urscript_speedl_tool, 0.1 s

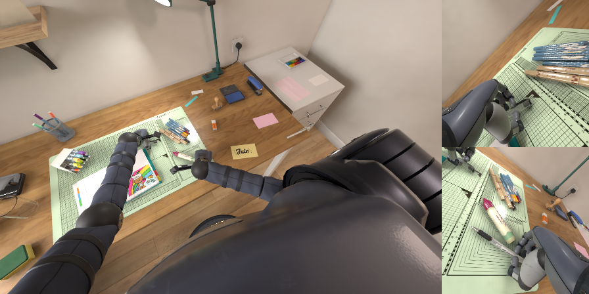R -94 734 318, 0 100 0, -12 0 99, 0, tips 18 36 105, 19 55 108, 6 44 71, -10 40 63, -21 39 57. L -369 732 434, 0 100 1, 31 1 -95, 2, tips 18 -33 107, 19 -56 106, 6 -43 70, -10 -40 63, -21 -39 57. Camera 1486, 0 87 49, 100 0 0

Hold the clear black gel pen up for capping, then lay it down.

speedl(in_tool([0.000, -0.006, -0.035, 0.00, 0.00, 0.00]), a=5) # right
rq_move(254) # right
set_thumb([-0.001, 0.013, -0.001]) # right
set_index([0.001, -0.013, -0.003]) # right
set_middle([0.000, 0.000, -0.009]) # right
set_ring([0.000, 0.000, 0.000]) # right
set_little([0.002, 0.000, -0.012]) # right
speedl(in_tool([0.000, 0.000, -0.028, 0.00, 0.00, 0.00]), a=5) # left
rq_move(255) # left
set_thumb([0.000, 0.000, 0.000]) # left
set_index([0.000, 0.000, 0.000]) # left
set_middle([0.000, 0.000, 0.000]) # left
set_ring([0.001, 0.002, -0.014]) # left
set_little([0.000, 0.000, 0.000]) # left
